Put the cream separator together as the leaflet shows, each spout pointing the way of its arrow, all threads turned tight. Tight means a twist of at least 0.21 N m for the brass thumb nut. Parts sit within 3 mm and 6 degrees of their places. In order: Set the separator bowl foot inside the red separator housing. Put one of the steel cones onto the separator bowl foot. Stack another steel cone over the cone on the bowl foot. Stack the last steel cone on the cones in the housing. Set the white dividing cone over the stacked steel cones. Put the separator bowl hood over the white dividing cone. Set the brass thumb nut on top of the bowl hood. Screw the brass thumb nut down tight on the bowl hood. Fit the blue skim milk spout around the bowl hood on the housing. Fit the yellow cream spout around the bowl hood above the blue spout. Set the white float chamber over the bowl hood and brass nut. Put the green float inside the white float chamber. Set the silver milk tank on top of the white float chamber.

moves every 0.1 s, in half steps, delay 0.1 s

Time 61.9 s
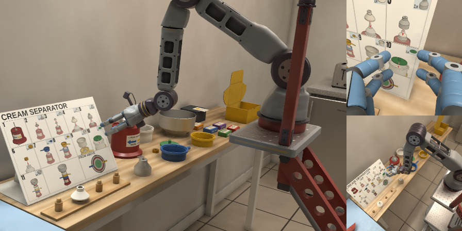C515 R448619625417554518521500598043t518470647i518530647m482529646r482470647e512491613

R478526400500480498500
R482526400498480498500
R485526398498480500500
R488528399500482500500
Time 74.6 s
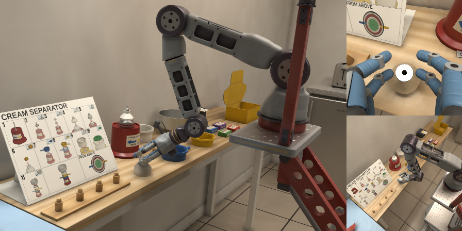C515 R482644624424561520526501597041t518471647i518529646m482529646r482472646e502515619

hold
Rt500505500i500496500m500496500r500504500
Rt500505500i500496500m500496500r500504500
Ri500496500m500496500r500504500
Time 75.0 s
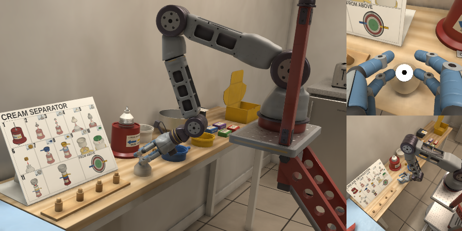C515 R482644624424561520526501597032t518477646i518525646m482524646r482476646e502515619

Ri500496500m500496500r500499500
Rt500502499i500497499m500496499r500504499
Rt500505498i500493498m500491497r500510497
Rt500507497i500490496m500488496r500514496
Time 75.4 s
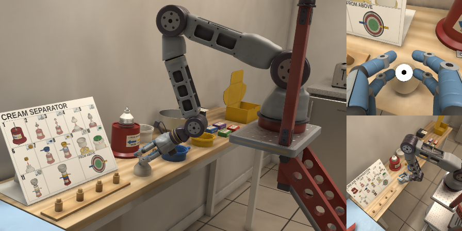C515 R482644624424561520526501597023t518481646i518520646m482522646r482476646e502515619

Ri500491497m500488496
Rt500503499i500495498
Rt500500501i500500501m500490497r500511497
R500496500t500493503i500508504m500498501r500502501
